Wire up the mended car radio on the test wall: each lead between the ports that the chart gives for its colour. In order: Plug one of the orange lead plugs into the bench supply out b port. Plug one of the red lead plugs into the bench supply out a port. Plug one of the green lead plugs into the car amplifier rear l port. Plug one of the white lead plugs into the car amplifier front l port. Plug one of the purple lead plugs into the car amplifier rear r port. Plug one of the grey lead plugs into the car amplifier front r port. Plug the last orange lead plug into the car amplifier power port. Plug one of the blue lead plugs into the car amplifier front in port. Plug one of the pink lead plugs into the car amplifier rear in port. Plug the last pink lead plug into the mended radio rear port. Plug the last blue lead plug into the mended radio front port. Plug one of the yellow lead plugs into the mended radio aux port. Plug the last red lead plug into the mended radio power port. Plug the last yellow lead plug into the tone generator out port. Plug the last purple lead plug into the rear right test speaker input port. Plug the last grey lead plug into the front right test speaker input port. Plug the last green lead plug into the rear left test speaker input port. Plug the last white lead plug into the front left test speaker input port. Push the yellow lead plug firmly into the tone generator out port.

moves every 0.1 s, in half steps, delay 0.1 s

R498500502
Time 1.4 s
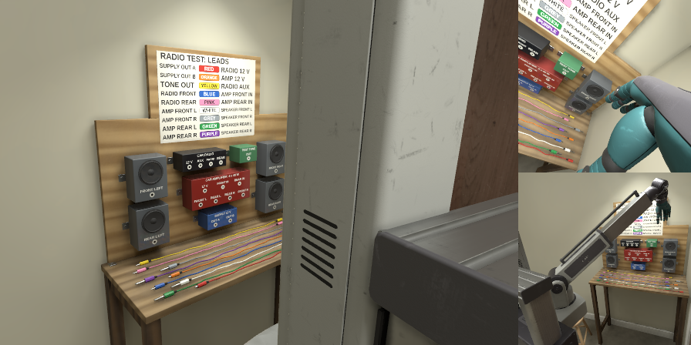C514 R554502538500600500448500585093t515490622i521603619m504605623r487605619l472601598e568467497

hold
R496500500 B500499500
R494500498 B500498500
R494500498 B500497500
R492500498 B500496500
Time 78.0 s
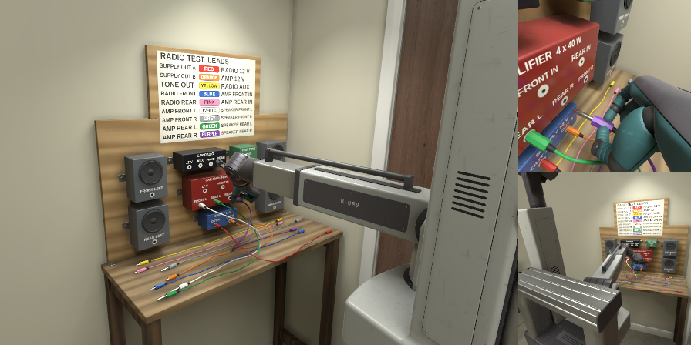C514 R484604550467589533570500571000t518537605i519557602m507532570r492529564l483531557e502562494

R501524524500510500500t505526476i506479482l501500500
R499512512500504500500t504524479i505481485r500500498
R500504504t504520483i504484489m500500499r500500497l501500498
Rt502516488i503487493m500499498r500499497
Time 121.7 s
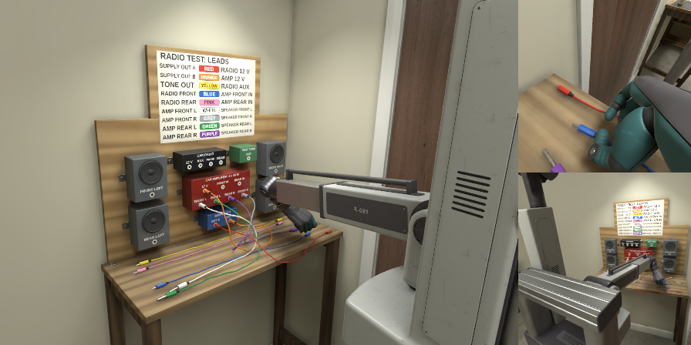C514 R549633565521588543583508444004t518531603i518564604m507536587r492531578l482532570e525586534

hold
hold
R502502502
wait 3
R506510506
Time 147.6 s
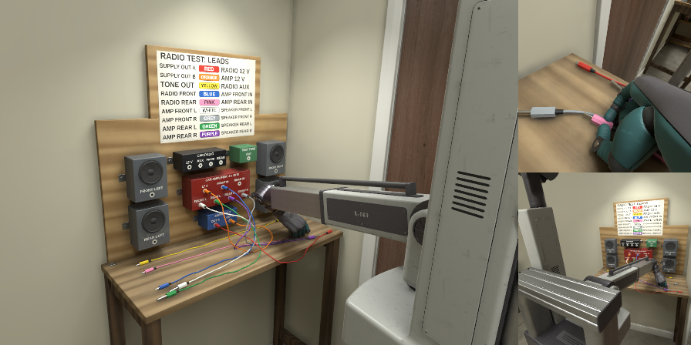C514 R544643575520588543584507447000t519540604i519558602m507533577r492529570l484530561e521594543

R504464496t502518486i504483489m500499496r500499496l500500496
R504466496t501514489i503486492m500499496r500500496
R504474498t501513490i503487492m500500496r500500496
R504486500r500500497l500501499
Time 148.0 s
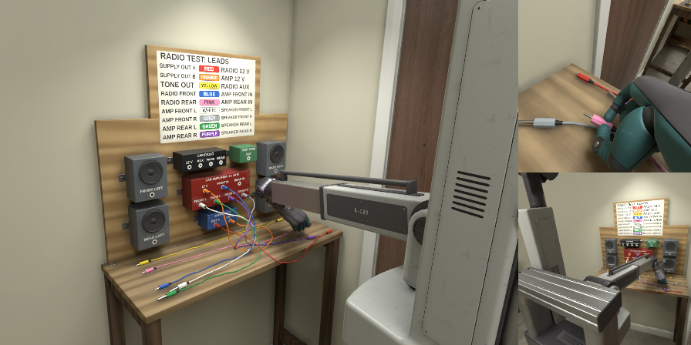C514 R545636574520588543584507447000t518540604i519558603m507531573r492528566l483530557e521589542

R502496500
hold
hold
R496490500498496500500
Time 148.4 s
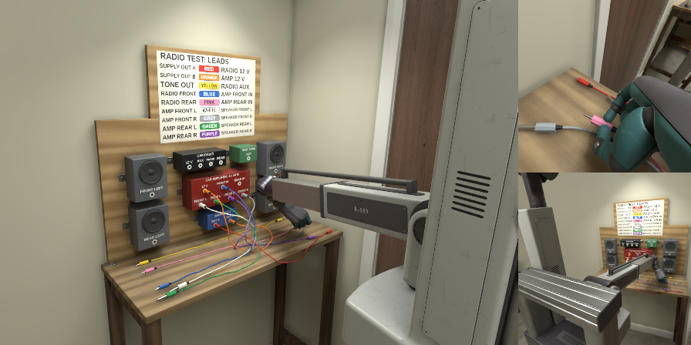C514 R545634574520588543584507447000t518539604i519558603m507532570r492528564l483531555e522587542

R488478497498490498500m500501499l501500502
R480468493500484498500
R471458488500478498500
R463452486498470498500
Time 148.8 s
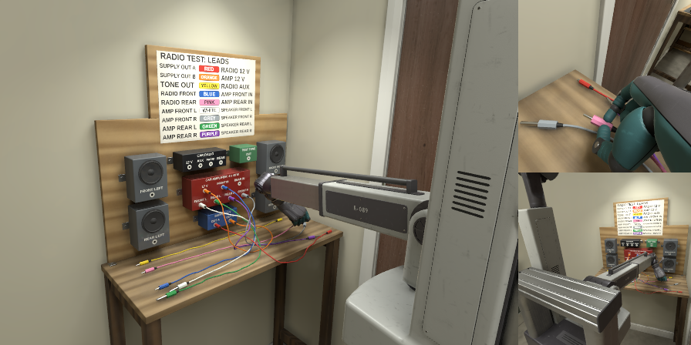C514 R543630573518588544588506453000t518539604i519558603m507532570r492528564l483531556e520583539

R461454488498466498500
R459456488498464498500
R461462488498464498500
R461466486498464498500
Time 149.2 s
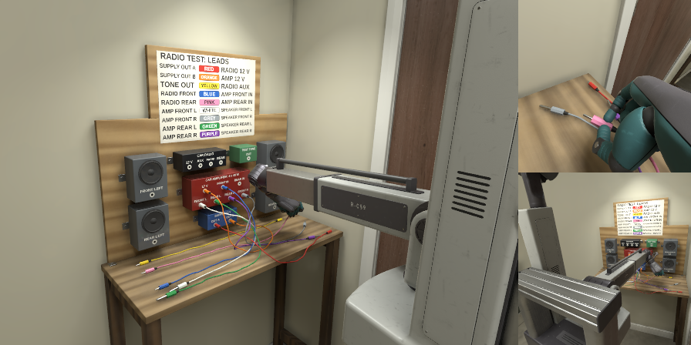C514 R532619570506589546598504479000t518539604i519558603m507533570r492528564l483531556e514573527

R461466488500464498500
R460468490500464498500
R462470490498464498500
R462472490498464498500
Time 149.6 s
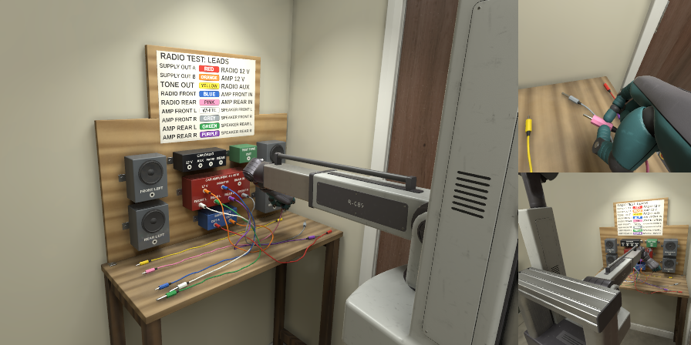C514 R523611567495589545600502507000t518539604i519558603m507533570r492528564l483531556e512567517

R460472490498464498500
R460472492498464500500
R458470492498464500500
R456470492500464498500
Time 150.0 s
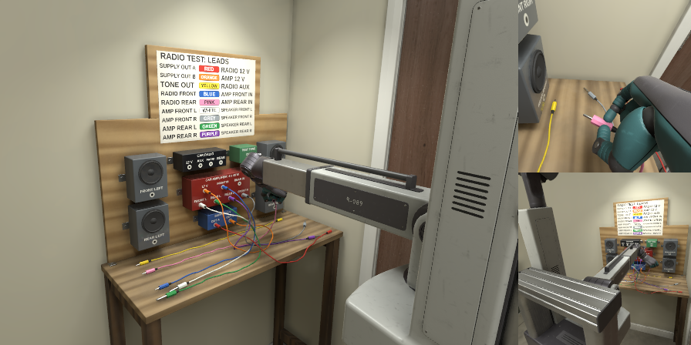C514 R514605564485590541594501534000t518539604i519558603m507533570r492528564l483531556e512561510

R454472492500464498500
R448472495498466498500
R444472499498466500500
R444476503498468500500
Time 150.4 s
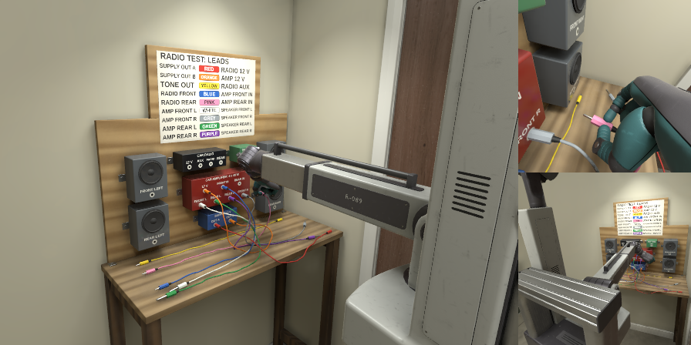C514 R502598562476591535582499558000t518539604i519558603m507533570r492528564l483531556e509556506

R450482505498474498500t503517488i503485490r499501499
R462488508500482500500t503518486i504484489
R475494509500488500500
R490498505500494500500t502514490i502488492r500500498
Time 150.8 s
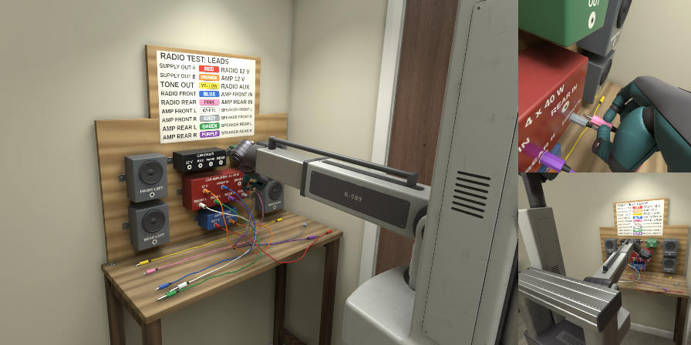C514 R492595563472591530571499571000t518539604i519558603m507533570r492529564l483531556e506553507

R498500502500498502500
hold
hold
hold
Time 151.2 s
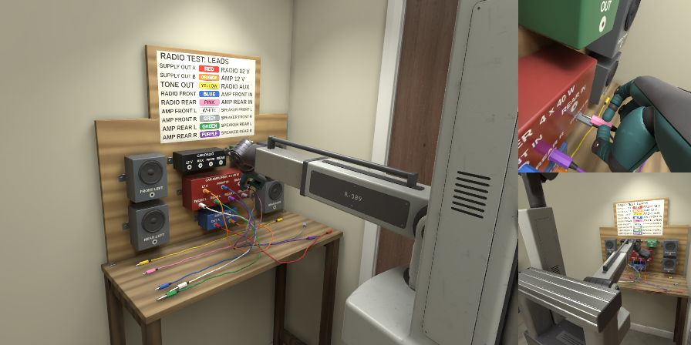C514 R491595563471591529569499573000t518539604i521558603m507533570r492529564l483531556e505553507

hold
hold
hold
R500500502498502502500
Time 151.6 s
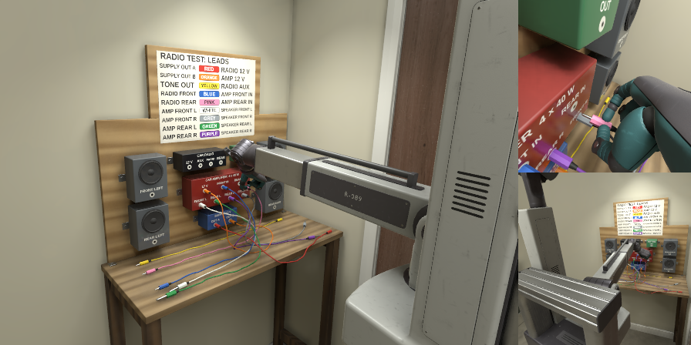C514 R491595563471591529569499573000t518539604i521558603m507533570r492529564l483531556e505553507

R498500504496502506500
R496498506491504510500
R496496508489506513500
R498496508489508513500
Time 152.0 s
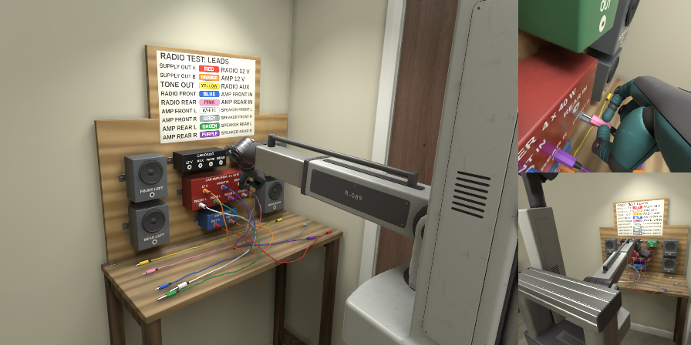C514 R489595564466591526570506571000t518539604i521558603m507533570r492529564l483531556e505552509

R496496508491508512500
R494498508493504510500
R494500508496502506500t503514490l500500501
R496500508
